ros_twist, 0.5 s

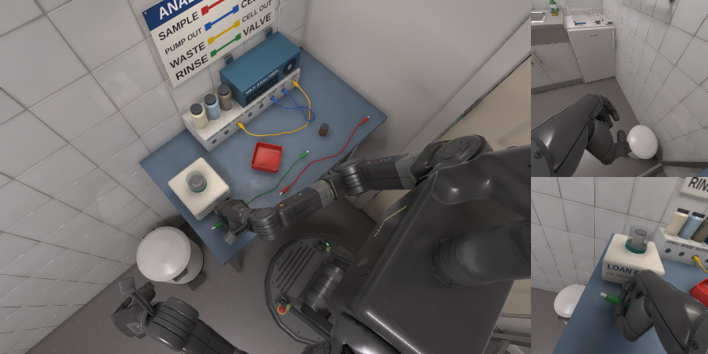R 418 112 16, 17 39 -91, 94 -33 4, 0, tips 18 37 105, 19 54 106, 7 43 72, -10 40 63, -21 39 57. L 421 383 199, 53 -28 -80, -25 -95 17, 9, tips 18 -30 107, 17 -65 108, 6 -44 74, -10 -40 66, -21 -39 60. Base. Camera 180 211 958, 22 -30 -93, -79 -61 1

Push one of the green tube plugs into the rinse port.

right_twist: {linear: {x: 0.015, y: -0.071, z: 0.197}, angular: {x: 0.07, y: 0.06, z: 0.05}}
right_gripper: {position: 0.000}
right_thumb: {thumb_x: 0.000, thumb_y: 0.005, thumb_z: 0.000}
right_index: {index_x: 0.001, index_y: -0.005, index_z: 0.000}
right_middle: {middle_x: 0.000, middle_y: 0.000, middle_z: -0.008}
right_ring: {ring_x: 0.000, ring_y: 0.001, ring_z: -0.008}
right_little: {little_x: -0.001, little_y: 0.000, little_z: -0.005}
left_twist: {linear: {x: 0.000, y: 0.000, z: 0.000}, angular: {x: 0.00, y: 0.00, z: 0.00}}
left_gripper: {position: 0.010}
left_thumb: {thumb_x: 0.000, thumb_y: 0.000, thumb_z: 0.000}
left_index: {index_x: 0.000, index_y: 0.000, index_z: 0.000}
left_middle: {middle_x: 0.000, middle_y: 0.000, middle_z: 0.000}
left_ring: {ring_x: 0.000, ring_y: 0.000, ring_z: 0.000}
left_little: {little_x: 0.000, little_y: 0.000, little_z: 0.000}
cmd_vel: {linear: {x: 0.000, y: 0.000}, angular: {z: 0.000}}
